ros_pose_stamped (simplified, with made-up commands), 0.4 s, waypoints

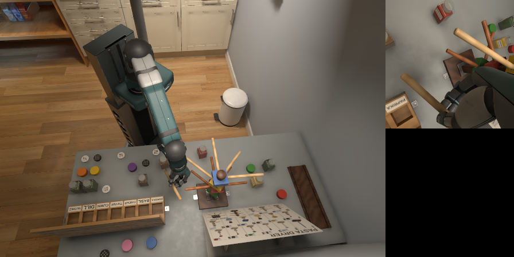R 551 -291 235, -7 -64 -77, 43 67 -60, 7, tips 16 37 124, 21 59 125, 4 58 125. Base. Camera 747 -450 1115, -30 42 -86, 78 62 3
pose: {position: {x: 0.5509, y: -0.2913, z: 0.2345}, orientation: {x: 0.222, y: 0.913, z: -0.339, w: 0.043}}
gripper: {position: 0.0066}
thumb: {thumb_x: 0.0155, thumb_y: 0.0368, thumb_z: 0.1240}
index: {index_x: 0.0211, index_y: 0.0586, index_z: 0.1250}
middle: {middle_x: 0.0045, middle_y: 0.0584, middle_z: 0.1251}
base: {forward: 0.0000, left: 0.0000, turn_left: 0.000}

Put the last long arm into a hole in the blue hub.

pose: {position: {x: 0.5708, y: -0.2773, z: 0.2608}, orientation: {x: 0.000, y: 0.937, z: -0.344, w: 0.061}}
gripper: {position: 0.0000}
thumb: {thumb_x: 0.0175, thumb_y: 0.0528, thumb_z: 0.1180}
index: {index_x: 0.0208, index_y: 0.0481, index_z: 0.1214}
middle: {middle_x: 0.0047, middle_y: 0.0516, middle_z: 0.1222}
